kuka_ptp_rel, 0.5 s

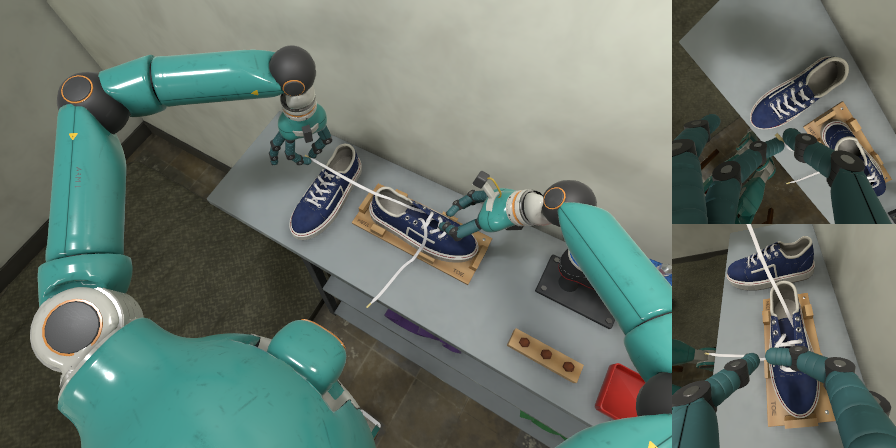R joints 90 54 -88 79 135 -52 30, 534 -72 951, -2 65 -76, 100 -6 -7, 31, tips 0 -34 145, 12 -8 133, -12 37 146. L joints 98 65 -82 97 -81 88 13, 482 237 1013, 1 8 -100, 77 -63 -4, 30, tips 0 7 144, 12 -72 146, -12 -6 146. Torso joints 484. Base. Camera 144 -131 1693, 31 31 -90, 54 -84 -10

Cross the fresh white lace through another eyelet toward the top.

R: PTP_REL {A1 -0.57, A2 -10.40, A3 3.37, A4 -3.69, A5 4.33, A6 4.90, A7 0.37}
R: GRIP(31.5)
L: PTP_REL {A1 -9.60, A2 6.18, A3 0.77, A4 2.40, A5 0.75, A6 -11.57, A7 -5.80}
L: GRIP(29.1)
